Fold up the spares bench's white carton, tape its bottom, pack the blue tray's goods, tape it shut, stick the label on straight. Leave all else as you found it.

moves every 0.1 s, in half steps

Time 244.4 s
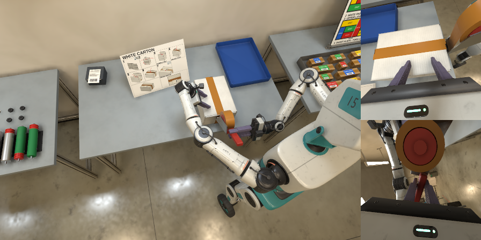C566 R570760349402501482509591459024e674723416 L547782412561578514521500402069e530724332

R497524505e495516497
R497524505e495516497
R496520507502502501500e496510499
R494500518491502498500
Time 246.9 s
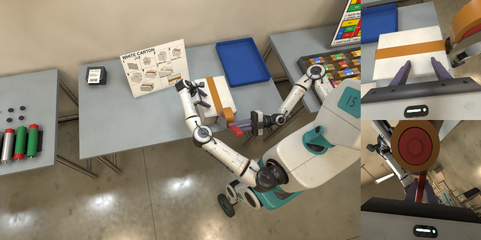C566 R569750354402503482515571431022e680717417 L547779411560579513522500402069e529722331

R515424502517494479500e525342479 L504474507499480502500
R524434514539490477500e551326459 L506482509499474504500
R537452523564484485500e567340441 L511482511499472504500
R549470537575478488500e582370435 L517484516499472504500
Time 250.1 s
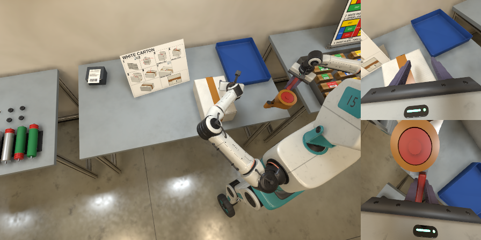C566 R670768427497600498427499568022e742699400 L577768438506572570599502490069e534696331

hold
R498498501 L499500498
hold
hold
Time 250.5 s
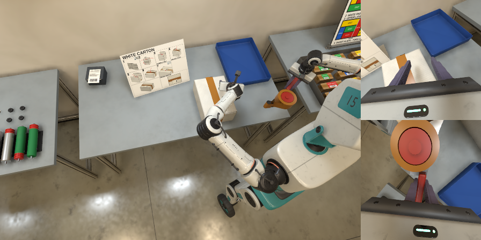C566 R670768427498600498427500568022e741698401 L577768438506572570599502490069e534696331

hold
B498500502
B491500511
L501498498 B480500524
L500496494 B469499538
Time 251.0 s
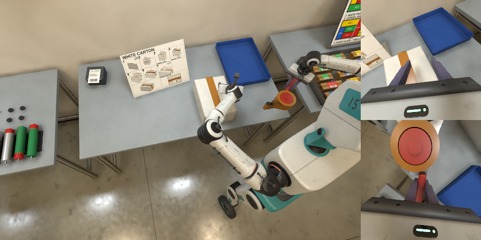C566 R668769425498600497424500565022e740698400 L574768432504572569600502493069e535696323

L500496494502498499500 B460498549
R499496496 L499498496 B452497558
B446497565
L499498498 B443496571
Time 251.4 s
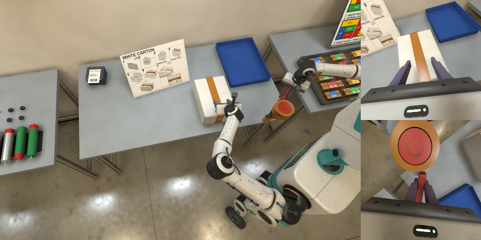C566 R657768409498600497414500551022e732698398 L564768400491571570599501512069e544696286

R499496498 B441496574
B441496573
B443496570
B447497565
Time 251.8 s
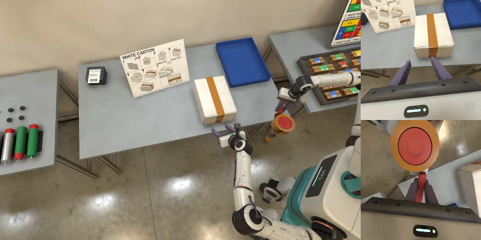C566 R648768387499600497405500531022e724698393 L559767356476571566594501533069e566696241

B453497558
R500498500 B461498548
B471499536
R501500502496500501500 L499502504 B481500524
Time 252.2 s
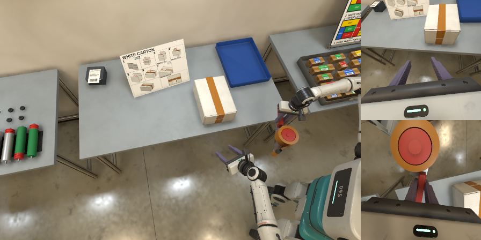C566 R645768370499600497401500516022e719698388 L562767327466571562588501547069e586696214

B492500511
R501498502 L501502504 B501500503
B508500502
B514500505
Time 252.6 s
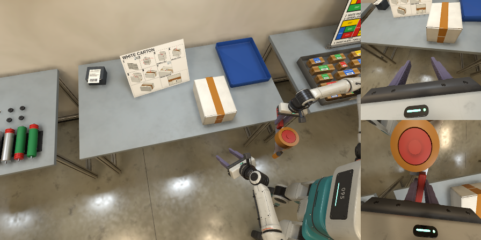C566 R644768369499600496401499513022e717699388 L561767324464571561587502549069e587696212

B519500508
B525500511
B530501513
B536501515
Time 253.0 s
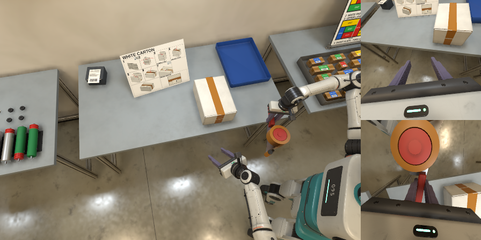C566 R630768372499600496401499510022e703699393 L549767325462571559585502552069e579696213

B541501517
B546500519
B550501520
L498500499 B555501522
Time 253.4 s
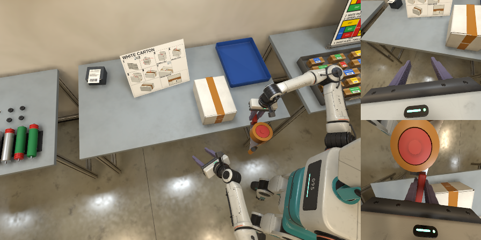C566 R605768376499600496400500505022e677699402 L527767324459571557582502557069e563696215

B559501524
R498498499 B562501525
B564502526
B567502528
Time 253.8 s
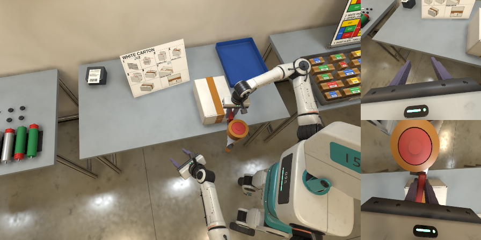C566 R571768380500600496400500497022e641699410 L497767322455571554578501563069e541696215

B569502529
R499498498 B570502529
B571502529
B572502529
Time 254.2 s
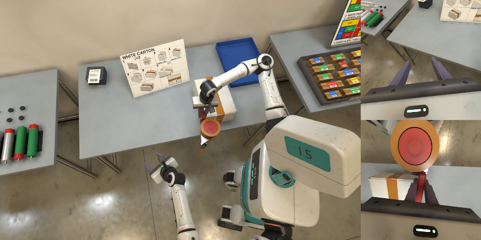C566 R531768380500600496401500488022e598699417 L463767315450571550572501570069e517696213

B572502529
B571502529
B570502529
B568501528
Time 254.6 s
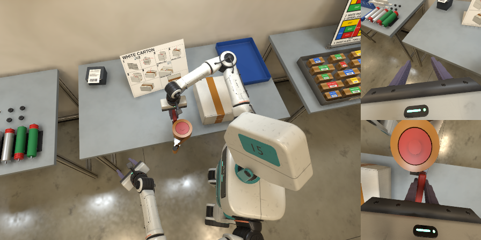C566 R496768377501600496402500480022e554699420 L433767308447571545566501575069e492696209

B566501527
B564502526
B561502525
B558501523
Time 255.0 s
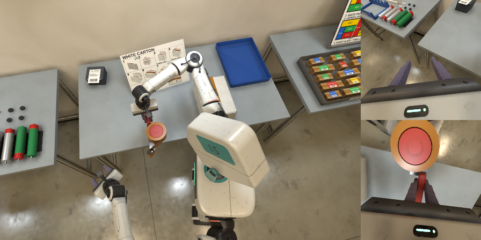C566 R456768371501600496404500471022e515699419 L399768295443571540559501581069e470696204

B554501522
B549501520
L502500499 B544501518
R504496499 L502500501500502500500 B540500516
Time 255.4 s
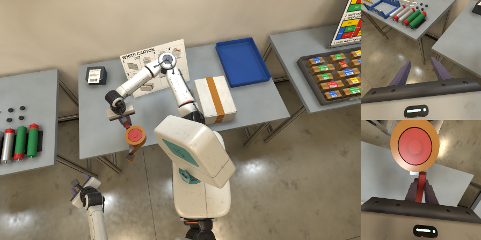C566 R428768364501600496406500465022e485699416 L377768286440571537553501585069e453696199

B535500514
L501498502500500500500 B529500512
B523500510
B518500508
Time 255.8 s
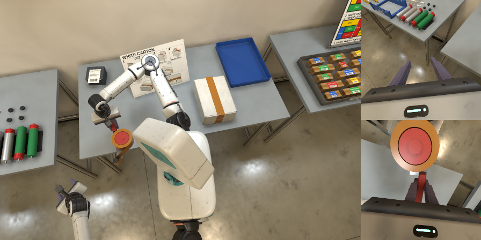C566 R412768360501600496408500462022e466699413 L363768279439571535551501586069e443696195

L502498499 B512500505
B506500502
hold
hold
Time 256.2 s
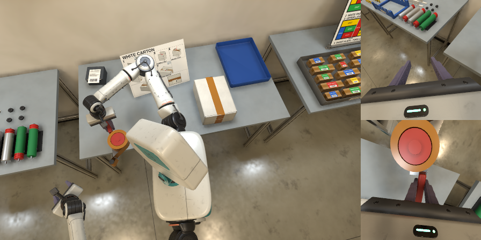C566 R408768358501600496408500461022e462699413 L360768278439571534550501587069e441696194

hold
hold
R497500505
R488508532
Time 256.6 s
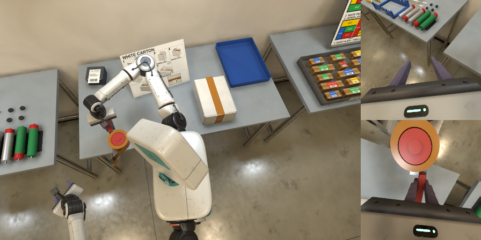C566 R408768359501600496408500461022e462699413 L360767278439571534550501587069e441696194

R475516562
R465522586
R458526600
R456526605500502500500
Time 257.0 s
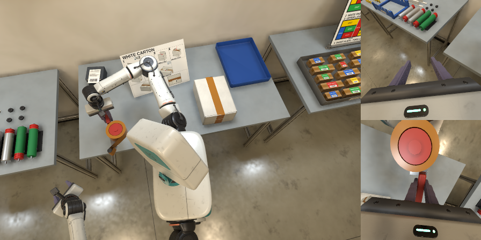C566 R401774377502600496408500461022e465704416 L360767278439571534550501587069e441696194

R456526607
R454526607500502500500
R454530607
R453536604500502500500
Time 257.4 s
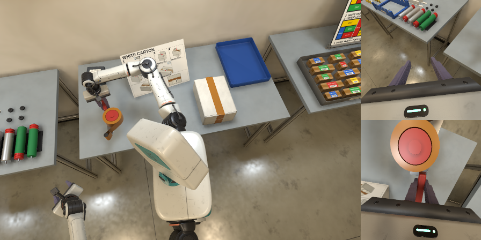C566 R391780401502600496408500462022e464708416 L360767278439571534550501587069e441696194

R454544599
R456560582
R464576559500502500500
R479582530
